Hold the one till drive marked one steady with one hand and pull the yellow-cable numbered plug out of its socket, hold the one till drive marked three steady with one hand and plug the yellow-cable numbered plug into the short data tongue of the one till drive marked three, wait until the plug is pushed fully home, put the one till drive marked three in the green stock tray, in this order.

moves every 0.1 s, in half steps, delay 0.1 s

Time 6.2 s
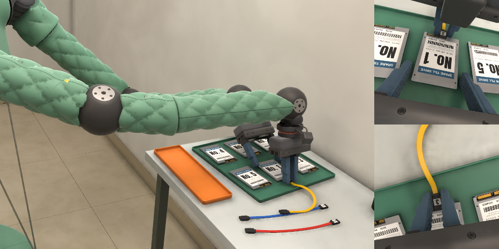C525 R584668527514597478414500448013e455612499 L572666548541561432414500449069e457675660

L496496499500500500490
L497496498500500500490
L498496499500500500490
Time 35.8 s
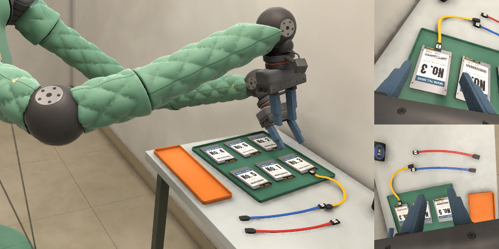C525 R564611498525596487418514444034e441597456 L589654560548563439422500438077e465665659

L444432517e498500516
L444450517e494504518
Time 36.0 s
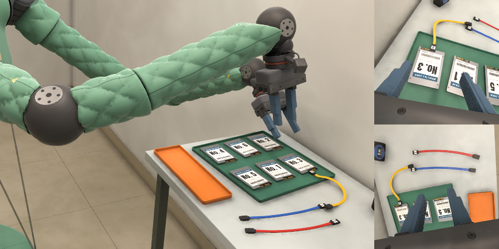C525 R564611498525596487418514444034e441597456 L584646561549563439422500438077e465665662

L455470513e493506512
L468484508
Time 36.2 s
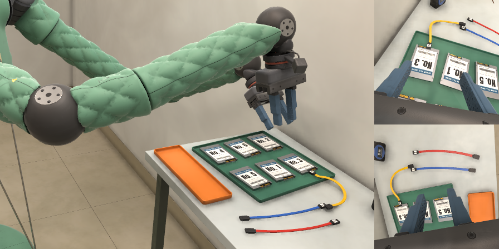C525 R564611498525596487418514444034e441597456 L578642563549563439422500438077e464665665

L481490505
hold
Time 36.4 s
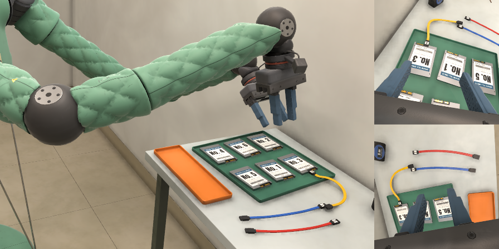C525 R564611498525596487418514444034e441597456 L576641564548563439422500438077e463666667

hold
hold
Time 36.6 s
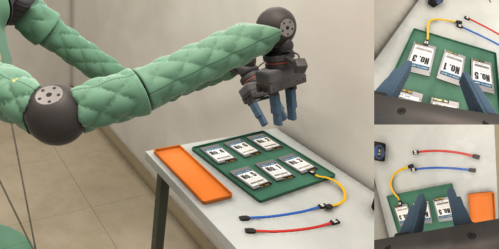C525 R565611498525596487418514444034e441597456 L575640564548563439422500438077e462666667

hold
hold
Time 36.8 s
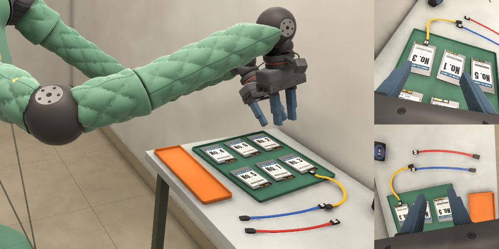C525 R564611498525596487418514444034e441597456 L575640564548563439422500438077e462666667

hold
hold
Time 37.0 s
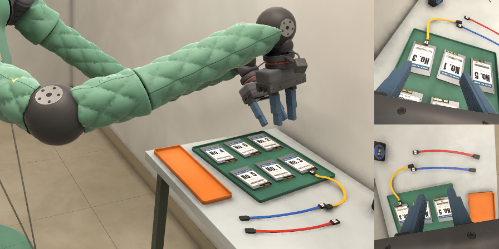C525 R564611498525596487418514444034e441597456 L575640564548563439422500438077e462666667

hold
hold
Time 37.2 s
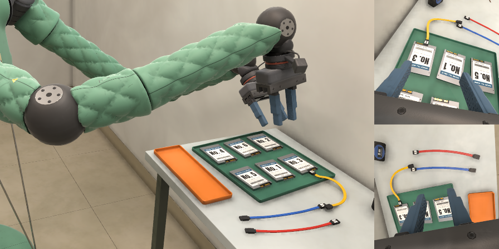C525 R564611498525596487418514444034e441597456 L575640564548563439422500438077e462666667

hold
hold
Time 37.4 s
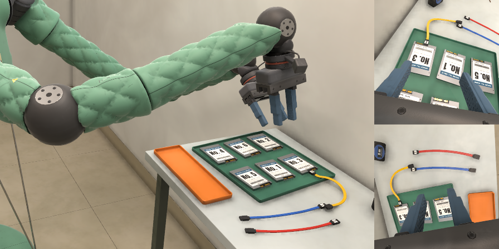C525 R564611498525596487418514444034e441597456 L575640564548563439422500438077e462666667

hold
hold
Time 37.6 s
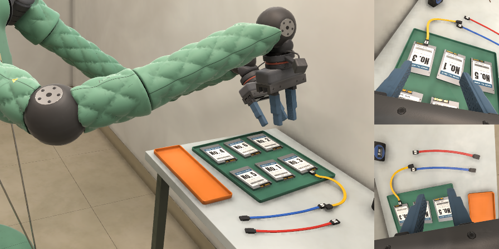C525 R564611498525596487418514444034e441597456 L575640564548563439422500438077e462666667

hold
hold
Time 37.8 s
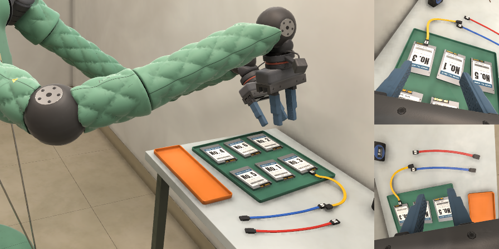C525 R564611498525596487418514444034e441597456 L575640564548563439422500438077e463666667

done
